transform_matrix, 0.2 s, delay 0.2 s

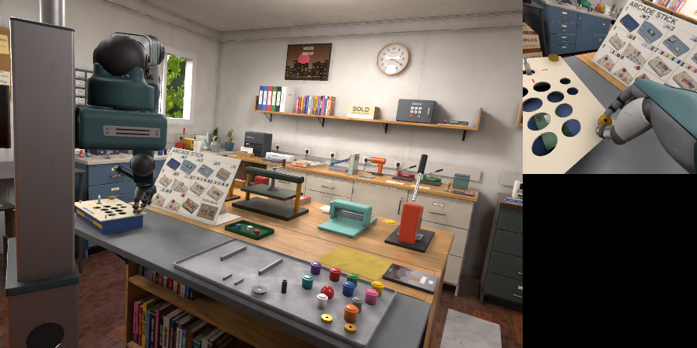R 227 413 78, -22 28 -94, 78 63 0, 10, tips 15 28 124, 16 62 125, 7 45 64. Base. Camera -138 -836 452, 58 80 -16, 82 -57 9
matrix: -0.586 0.779 -0.222 0.227 0.729 0.627 0.276 0.413 0.354 -0.001 -0.935 0.078; gripper: 0.010; thumb: 0.015 0.028 0.124; index: 0.016 0.062 0.125; middle: 0.007 0.045 0.064
base: 0.000 0.000 0.000

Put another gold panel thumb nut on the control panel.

matrix: -0.586 0.780 -0.222 0.227 0.729 0.626 0.275 0.413 0.354 -0.001 -0.935 0.077; gripper: 0.017; thumb: 0.015 0.024 0.124; index: 0.016 0.066 0.125; middle: 0.007 0.046 0.063
base: 0.000 0.000 0.001
